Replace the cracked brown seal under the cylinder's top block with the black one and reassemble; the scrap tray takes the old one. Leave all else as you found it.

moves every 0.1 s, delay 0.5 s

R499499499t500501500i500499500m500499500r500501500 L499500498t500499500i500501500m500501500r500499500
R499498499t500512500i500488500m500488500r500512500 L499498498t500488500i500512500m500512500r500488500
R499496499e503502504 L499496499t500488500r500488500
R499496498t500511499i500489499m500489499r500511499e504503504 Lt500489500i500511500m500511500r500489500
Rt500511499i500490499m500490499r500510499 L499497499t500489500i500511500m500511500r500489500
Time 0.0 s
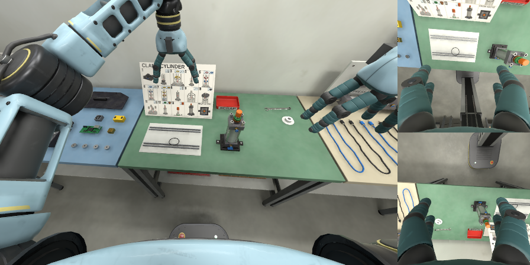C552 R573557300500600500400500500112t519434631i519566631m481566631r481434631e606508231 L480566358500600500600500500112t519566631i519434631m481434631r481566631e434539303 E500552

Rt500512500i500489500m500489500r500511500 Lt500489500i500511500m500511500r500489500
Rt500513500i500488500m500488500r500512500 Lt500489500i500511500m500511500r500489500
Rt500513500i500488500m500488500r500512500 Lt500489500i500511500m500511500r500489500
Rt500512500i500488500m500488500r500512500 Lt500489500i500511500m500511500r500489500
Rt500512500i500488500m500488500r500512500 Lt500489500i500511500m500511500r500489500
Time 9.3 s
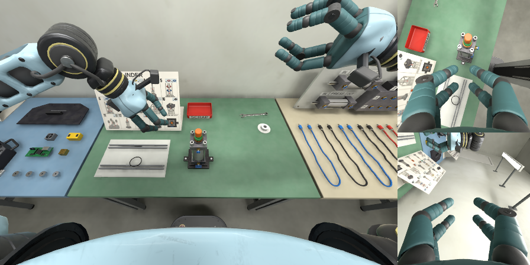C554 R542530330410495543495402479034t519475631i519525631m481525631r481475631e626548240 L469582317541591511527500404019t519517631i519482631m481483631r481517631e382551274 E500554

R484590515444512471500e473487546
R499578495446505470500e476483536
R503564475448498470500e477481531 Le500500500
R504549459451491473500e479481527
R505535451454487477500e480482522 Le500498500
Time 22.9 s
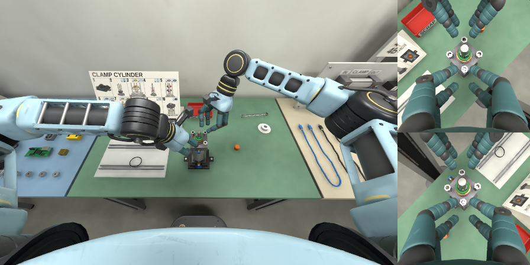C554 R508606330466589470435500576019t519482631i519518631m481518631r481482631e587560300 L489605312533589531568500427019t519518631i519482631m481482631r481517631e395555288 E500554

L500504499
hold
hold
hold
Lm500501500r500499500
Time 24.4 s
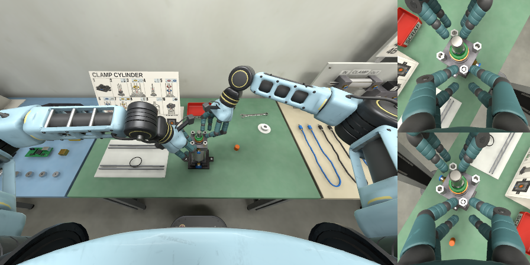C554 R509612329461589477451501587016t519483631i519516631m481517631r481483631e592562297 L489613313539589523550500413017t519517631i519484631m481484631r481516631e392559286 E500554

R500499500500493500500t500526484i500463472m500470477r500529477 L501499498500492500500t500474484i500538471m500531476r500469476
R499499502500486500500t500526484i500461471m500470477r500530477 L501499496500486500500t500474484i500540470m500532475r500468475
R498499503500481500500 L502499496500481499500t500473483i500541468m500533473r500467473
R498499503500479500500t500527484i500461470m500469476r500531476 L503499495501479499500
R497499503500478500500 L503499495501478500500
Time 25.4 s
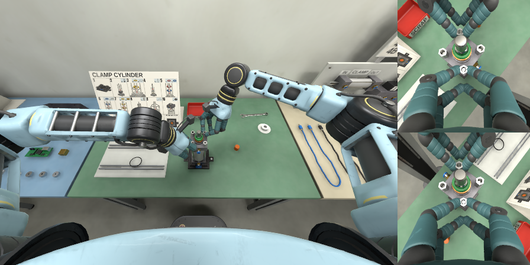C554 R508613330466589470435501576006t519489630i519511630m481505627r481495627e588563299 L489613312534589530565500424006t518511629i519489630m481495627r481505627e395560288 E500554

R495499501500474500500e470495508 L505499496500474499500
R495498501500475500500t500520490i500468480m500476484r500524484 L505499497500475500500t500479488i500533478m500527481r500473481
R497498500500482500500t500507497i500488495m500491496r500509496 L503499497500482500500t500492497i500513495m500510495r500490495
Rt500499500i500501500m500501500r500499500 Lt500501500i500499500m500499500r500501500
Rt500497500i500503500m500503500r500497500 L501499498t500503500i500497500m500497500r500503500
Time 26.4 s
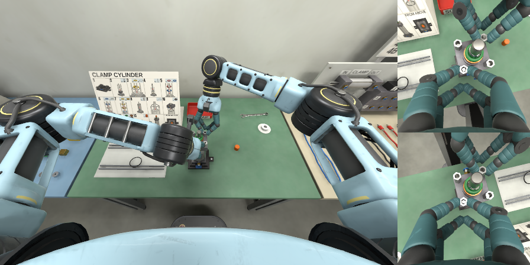C554 R506612332490589455402500522009t519487630i519512631m481506628r481494628e569562305 L492613310510589544598500478008t518512630i519487631m481494628r481506628e412563299 E500554

Rm500504501 Lm500494502r500506502
Lm500496501r500505501
Li500499500m500497501r500503501
hold
hold
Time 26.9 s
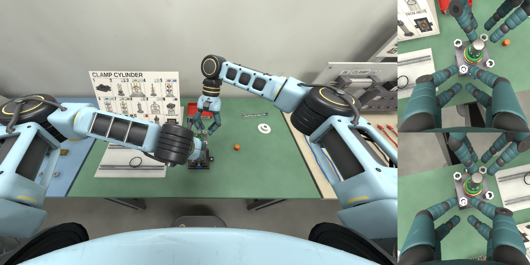C554 R506612332490589455402500521022t519481630i519519631m481516630r481484630e568562305 L492613310509589544598500479017t518516630i519483631m481488629r481512629e412563299 E500554

R504500497501521500500 L495500501500521500500t501501500r500501500
R509500495501542500500 L491500503500542500500m500499500
R511499492500559500500e562503481 L489499505500559500500
R511498490500565500500e563500476 L490499506500565499500
R510498488499567501500e561497471 L492498509501567499500
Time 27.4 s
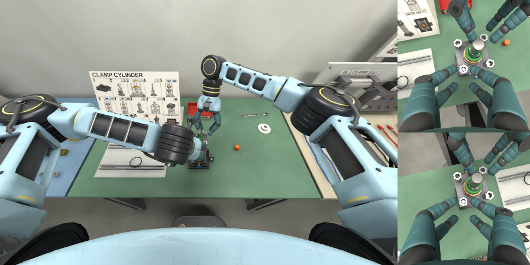C554 R506612332490589455402500521023t519480631i519519631m481519631r481481631e568562305 L492613310509589544598500479022t518519631i519481631m481481631r481519631e412563299 E500554

R508499487499564501500t500506499i500496500m500496500r500504500 L494498511501563498500t500495500i500504500m500505500r500496500
R505499490499546502500t500506499 L497497509501546497500
Rt500505500i500496500r500504500 Lt500495500i500504500r500496500
Rt500504500i500496500m500496500r500504500 Lt500495500i500504500m500505500r500496500
Ri500496500r500504500 Li500504500m500504500r500496500
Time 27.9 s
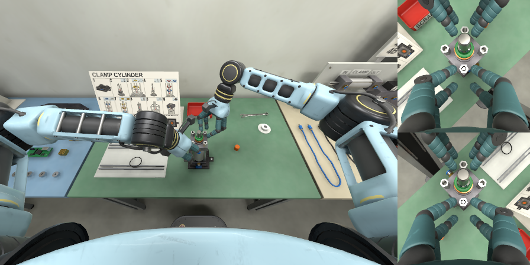C554 R508613330467590471435500576023t519480631i519519631m481519631r481481631e585562301 L489613312533590529565500424023t519520631i519480631m481481631r481520631e397560290 E500554

R500499498500501500500t499500500i500496500m500496500 L499500500500501500500t499500500i500501500m500501500r500499500
Rt499503499i500496499m500496499r500504499 Lt500496498i500507497m500506497r500494497
Rt500510496i500486494m500488495r500513494 Lt500489495i500516493m500515493r500485493
Rt500516493i500477488m500480490r500521489 Lt500483492i500523488m500522488r500478488
Rt500515492i500476487m500481489r500519489 Lr500483491
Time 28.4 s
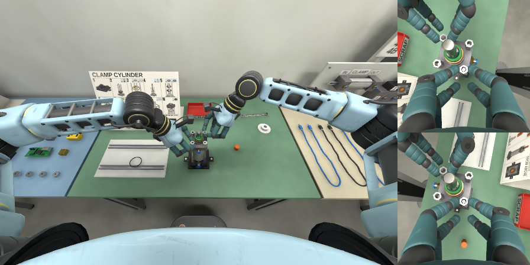C554 R509612328456589490479500598011t519487631i519515631m481515631r481486631e599561293 L488613314545589510521500402011t519513631i519485631m481487631r481515631e391560285 E500554

R500499500500496500500t500516493i500475487m500483491r500517491 L500499498500496500500t500483492m500516491r500484491
R498499504500479500500m500484491r500516491 L501499495500478500500i500522489r500484492
R497499508500458500500 L503499491500458501500
R494499510500443500500 L506499489500443500500e519497517
R491500509500436500500t500515493i500477488m500485492r500515492 L508499489500436500500
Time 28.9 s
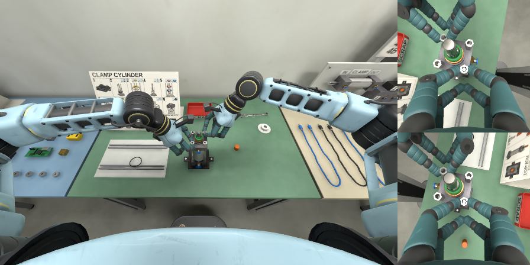C554 R509612328456589491480500598007t518489630i519513631m481506628r481495628e599561293 L488613314545589509521500402007t519512630i519489630m481495628r481506627e391560285 E500554

R489499508500434500500e434496526 L510499490501433499500
R488499505500437500500t500511496i500483493m500490495r500510495e433494521 L511499492501436499500t500488495i500517492m500512494r500488494
R491499503500455500500t500504499i500494498m500496499r500504499 L508499495502455499500t500496499i500506498m500504498r500496498
R496499500500480500500t500499500i500501500m500501500r500499500 L504499497501479499500t500501500i500499500m500499500r500501500
R502499497501513500500t500497500i500503500m500503500r500497500 L498499500500512500500t500503500i500497500m500497500r500503500
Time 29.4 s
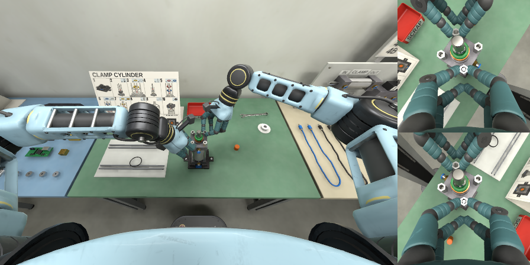C554 R509612330465589472438500578007t519489630i519512631m481506628r481495628e591563298 L489613313535590528562500422007t519511630i519488630m481495628r481506628e393559287 E500554

R507500495501539500500t500495500i500505500m500505500r500495500 L493500502500539500500t500504500i500495500m500495500r500505500
R510500492501556500500t500494500i500507500m500508501r500491501e558503482 L490500505500557500500t500506500i500494500m500492501r500508501
R511499490500564500500t500495500i500504500m500508502r500491502e562500476 L490499506500564499500m500491502r500509502
R509498488500566500500m500507502r500492502e559498472 L491498509500566499500m500492502r500507502
R508499488499563501500t500505500i500495500m500499502r500501502e550496472 L494498511500563498500t500496500i500504500m500500502r500500502
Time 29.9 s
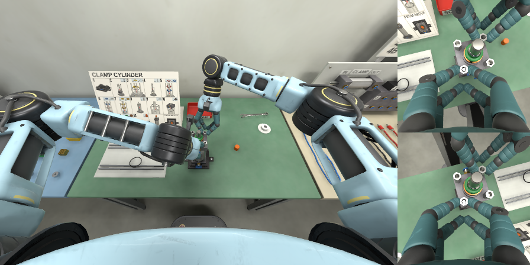C554 R506612332489589455403500525010t519487631i519514631m481508629r481494629e569561305 L492613310511589544597500475010t519513631i519487631m481493628r481507628e411560298 E500554

R505499490499546502500t500505500i500495500r500503501 L497497509501545498500t500496500i500504500m500502501
Rt500505500i500495500 L499498506501525497500t500496501m500503501
Rt500504500i500495500m500496500r500503500 Lt500496500i500504500m500504500r500496500
Rt500503499i500496499m500495499r500504499 L499499500500503499500t500495500
Rt500508497i500488495m500487495r500513495 Li500504501r500497500
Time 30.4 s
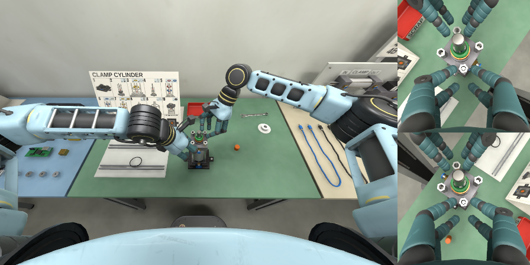C554 R509612330462590478450500587022t519481631i519519631m481517630r481484630e590562298 L489613313538590522550501413022t519519631i519481631m481483630r481517630e394558288 E500554

Rt500514494i500479490m500480490r500520490 Lt500496498i500504498m500505498r500495498
Rt500515493i500477488m500480489r500520489 L500500499t500490495i500513494m500513494r500487494
R500499500500497500500r500517491 L500500498500496500500t500485492i500521488m500521489r500480489
R499499503500479499500i500479490m500485492r500515492 L501500495500478501500t500485493i500521489r500483490
R497499507500458499500t500513494 L503499491500458501500i500521489m500516491r500484491
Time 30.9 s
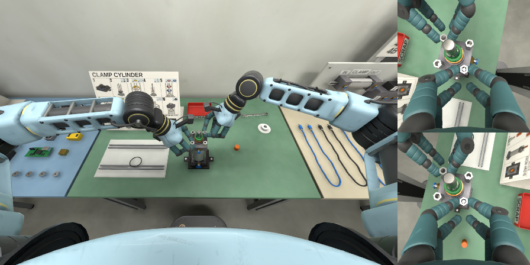C554 R509612328455589491479500598010t519487631i519513631m481511631r481489631e599561293 L488613314545589510521500402011t519513631i519486631m481488631r481512631e391558285 E500554

R494499509500443500500i500480490m500486492 L506499489500443500500m500516491
R491499509500436501500t500512495r500514493 L508499489500436499500r500484491
R489499508500434501500e434497526 L510499490501434499500
R489499505500437501500t500509496i500485493m500490495r500511495e434494521 L511499492501436499500t500489495i500516492m500512493r500488493
R491499503500455500500t500503498i500495498m500496498r500504498 L509499495501455499500t500496499i500506498m500504498r500496498
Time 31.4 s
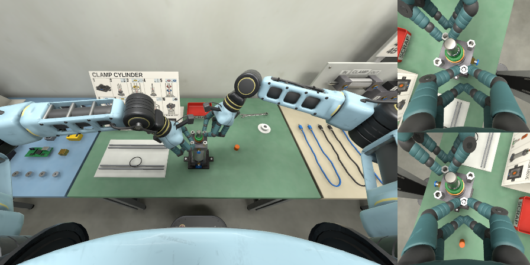C554 R509612329458589485468500595007t519489630i519512631m481505629r481495628e598561294 L488613314542589515533500406007t519512630i519488630m481495628r481506628e391558285 E500554

R496499500501480500500t500499500i500501500m500501500r500499500 L504499497501479499500t500501500i500499500m500499500r500501500
R502499497501513499500t500497500i500503500m500503500r500497500 L498499500501512500500t500503500i500497500m500497500r500503500
R508499495501539499500t500496500i500505500m500505500r500495500 L493500502500539500500t500505500i500495500m500495500r500505500
R510499492500556500500t500494500i500507500m500509501r500491501e559503481 L490500504500556500500t500506500i500494500m500491501r500508501
R511499490500564500500i500504500m500509501r500491501e564500475 L490499506500564499500m500491502r500509502
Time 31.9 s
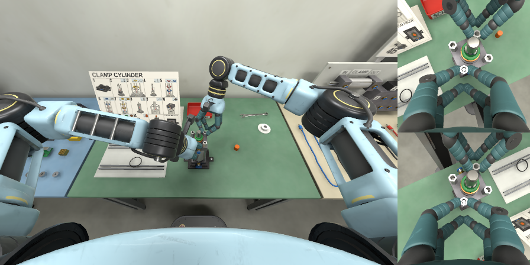C554 R506612332484589457406500535008t519489630i519512631m481506629r481494629e575562304 L491613311515589542594500465007t519512630i519488630m481495628r481506628e405559296 E500554

R509499488500566501500m500507502r500492502e561497471 L491498509500566499500m500492502r500507502
R507499488500563501500t500504500i500496500m500498501r500502501 L494497511500563498500t500496501i500503501m500501502r500499502
R504498490499545502500t500504500m500497501r500503501 L497497509501546498500t500496500m500502501r500498501
R502498494499525502500t500504500i500496500m500496500 Lt500496501m500503501r500497501
R501499497t500504500i500496500m500497500r500504500 Lt500495500i500505500m500504500r500496500
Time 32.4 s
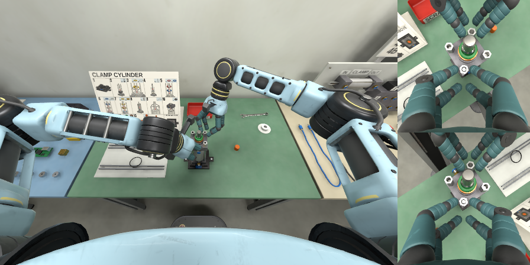C554 R508612331472590465422500562020t519482631i519518631m481513630r481487629e580562302 L490613311527590535578501438020t519518631i519482630m481488629r481513629e401559293 E500554

Ri500496500r500503500 Lt500497500i500503500m500501500r500499500
Rt499500500i500498500 Lt500495498i500508497m500508497r500492497
Rt500506498i500490496m500489496r500510496 Lt500490495i500516493m500516493r500484493
Rt500512494i500481490m500481490r500519490 Lt500484492i500524488m500523488r500477488
R500500499500497500500t500515493i500476488m500478488r500522488 L500499498500497500500i500524488
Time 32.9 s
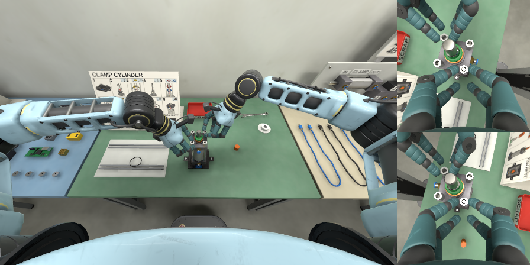C554 R509612328456589490478500598014t519485631i519515631m481513631r481486631e598561293 L488612314544589510522501402015t519515631i519484631m481486631r481514631e391557285 E500554

R499500503500479499500 L501499495500479500500t500485493m500518490r500482490
R497499507500458500500t500514494i500477488m500482490 L503500491500458500500
R494499509500443500500 L505500488500443500500
R491499509500436501500 L508499489500436499500
R490499507500434501500e433497527 L510499490500433499500
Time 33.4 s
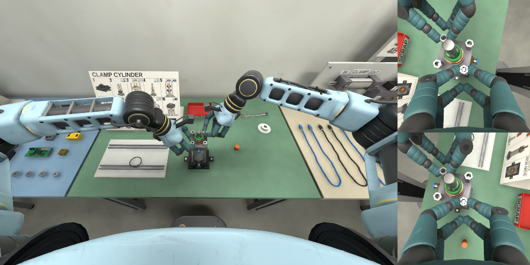C554 R509612328455589490479500598007t519488630i519512630m481506628r481494628e599561293 L488612314544589510521500402007t519512630i519488630m481495628r481505628e391557285 E500554

R489499505500437500500t500511496i500482492m500486493r500514493e433494521 L511499492501436499500t500488495i500518492m500514493r500487493
R492499502501455500500t500504499i500494498m500495498r500505498e452493513 L509499495501455499500t500496499i500506498m500505498r500495498
R496499500501480500500t500499500i500501500m500501500r500499500 L504499497501479500500t500501500i500499500m500499500r500501500
R502499497501513500500t500497500i500503500m500503500r500497500 L498499500501512500500t500503500i500497500m500497500r500503500
R507500495501539500500t500495500i500505500m500505500r500495500 L493500502500539500500t500505500i500495500m500495500r500505500
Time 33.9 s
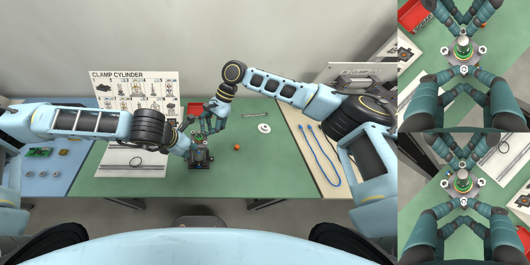C554 R508612331471589465424501565007t519489630i519512630m481505628r481495628e586563300 L490613312529590534576500434007t519512630i519489630m481495628r481505628e396558289 E500554

R510500492501556500500t500494500i500506500m500509501r500491501 L490500504500557500500t500506500i500494500m500491501r500509501
R511499490500564500500m500509502r500491502e562501476 L490499506500564500500t500504500m500491502r500509502e450492464
R510499488500566500500m500507502r500492502e560497471 L491498509501566499500m500492502r500508502e463492471
R508498488499563501500t500503500i500496500m500498501r500502501e550494472 L494498511501563498500t500496500i500504500m500502501r500499501
R505498490499546502500t500506501i500496501m500497501r500503501 L497498509500545497500m500503501r500497501
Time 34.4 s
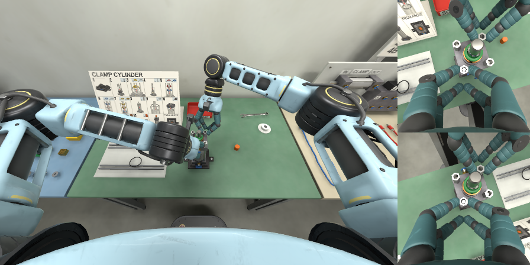C555 R506612331485589457406500534012t519486630i519514630m481508629r481492629e571561305 L491612311515589543594500467012t519515631i519486631m481492629r481508629e410559298 E500554

R502498494t500503500m500496500r500504500 L499498505500525498500m500504500
Rt500504500i500496500m500497500r500503500 Lt500496500i500504500m500504500r500496500
Rt500501500i500498500m500499500 Li500504500r500497500
Rt500505498i500492497m500493497r500508497 Li500501500m500501500r500499500
Rt499510496i500484493m500484493r500516493 Lt500496498i500509496m500509496r500491496
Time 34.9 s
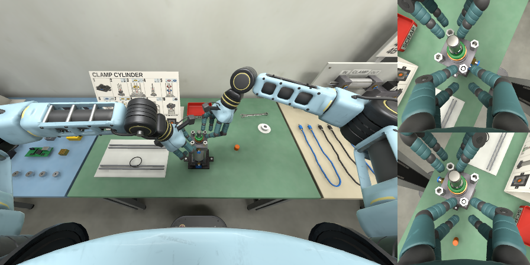C554 R509612329459590485466500594019t519482630i519518631m481515631r481485631e594561296 L488613314541590516534501406018t519517631i519483631m481484631r481516631e392557286 E500554

Rt499516493i500476488m500477488r500523488 Lt500489495i500518491m500517491r500482491
R500499499500497500500i500477488 L500499498500496500500t500485493i500524487m500522487r500477487
R499499503500479500500i500477488m500482490 L501500495500479500500m500518490r500482490
R497500507500458500500 L503499491500459500500i500523488m500518490r500482490
R494500509500443500500 L506499489500443500500
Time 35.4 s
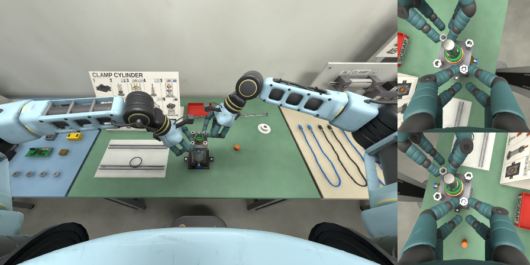C554 R509612328456589490479500598009t519487630i519513631m481509630r481491630e599561293 L488613314544589509521500402011t519514631i519487631m481489631r481512631e391557285 E500554

R492500509500436500500 L508499489501436500500
R490499508500434501500e434498526 L511499490501433499500
R489499506500437501500t500511496i500482492m500486493r500514493e433494521 L512499492502436499500t500489495i500517492m500514493r500486493
R492499503500455501500t500504499i500494498m500495498r500505498 L509499495501454499500t500496499i500506498m500505498r500495498
R496499500501480500500t500499500i500501500m500501500r500499500 L505499497501479500500t500501500i500499500m500499500r500501500
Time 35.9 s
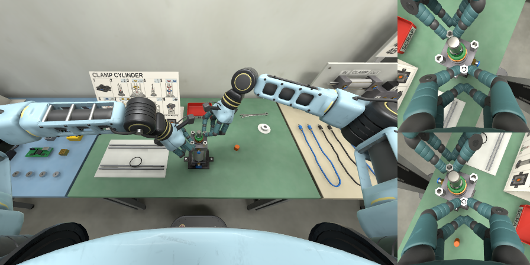C554 R509612329460589478453501588007t518489630i519512630m481505628r481495628e595562296 L489613313539590521547500412007t519512630i519489630m481495628r481505628e392557286 E500554

R503499497501513500500t500497500i500503500m500503500r500497500 L498499500500512500500t500503500i500497500m500497500r500503500
R507500495501539499500t500495500i500505500m500505500r500495500 L493500502500539500500t500505500i500496500m500495500r500505500
R510500492501556500500t500493500i500506500m500509501r500491501e557503483 L490500504500557500500
R510499490500564500500t500496500m500509501r500490501e562501476 L490499506500564500500t500502500i500497500m500494501r500506501
R509498488500566501500i500502500m500507501r500492501e561497471 L491498509501566499500t500501500i500497500m500493501r500507501
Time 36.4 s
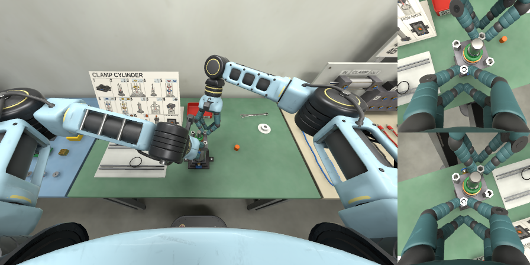C554 R506612332488588455403500526008t518488630i519513631m481506629r481494629e571561305 L492613311512589544597500474008t519513630i519488630m481494629r481506629e409558298 E500554

R508498487500564501500t500503500i500496500m500498501r500502501 L494497511501563498500t500497501i500504500m500500502r500500502
R505498490499546502500t500503501m500498501r500502501 L496498509501545497500i500504501m500501502r500499502
Rt500503501i500496500m500497501r500503501 L499498505500525498500
Rt500504500i500496500m500496500r500504500 Lt500495500i500504500m500502500r500498500
Rt500505500i500496500m500497500 Lt500496499i500506498m500506498r500494498
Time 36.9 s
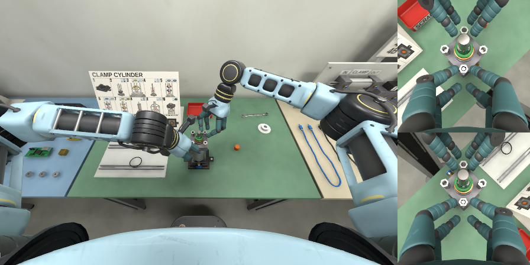C554 R508612330467590471435500576022t518481630i519519631m481516630r481484630e585562301 L489613312533590529565500424018t519518630i519483631m481488629r481512629e397557290 E500554

R500500498500501500500t500504498i500494498m500494498r500506498 Lt500491496i500514493m500514494r500486494
Rt500509496i500486494m500487494r500514494 Lt500486493i500522488m500521489r500479489
Rt500514493i500478488m500479489r500521489 Lt500486493i500523488m500518490r500482490
R500499499500496500500t500515493i500476487m500481489r500519489 L500499498500496500500t500485493i500524488m500518490r500482490
R499499503500478500500 L501499495500479500500r500482490
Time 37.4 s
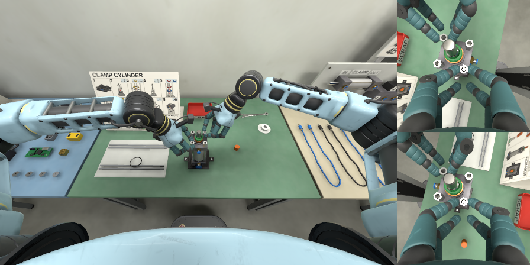C554 R509612328455589490479500598012t518486631i519514631m481513631r481487631e599561293 L488613314544589509521500402010t519513631i519487631m481488631r481512631e391557285 E500554

R497499507500458500500 L503499491500458500500
R494499509500443500500 L505499489501443500500
R492499509500436500500e442500528 L508499489501436500500
R490499508500434500500e435497525 L510499490501433499500
R489499505500437501500t500511495i500482491m500487493r500513493e432495522 L511499492501436499500t500488495i500518491m500514493r500486493
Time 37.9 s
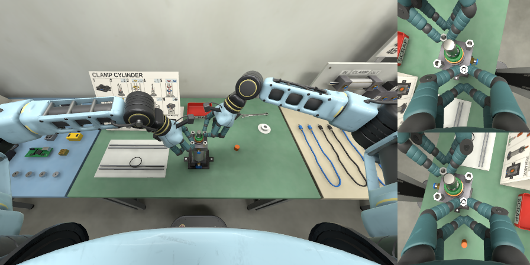C554 R509612328456589489477500597007t518489630i519512630m481505628r481495628e599561293 L488613314544589510523500403007t519512630i519489630m481495628r481505628e392557285 E500554

R492499502500455501500t500504499i500494498m500495498r500504498 L509499495501455499500t500496499i500506498m500505498r500495498
Rt500499500i500501500m500501500r500499500 Lt500501500i500499500m500499500r500501500
R499499499501492500500t500497500i500503500m500503500r500497500 L502499498t500503500i500497500m500497500r500503500
R500499499t500495500i500504500m500505500r500496500 Lt500505500i500495500m500495500r500505500
R500499499 Lt500506500i500493500m500491501r500509501
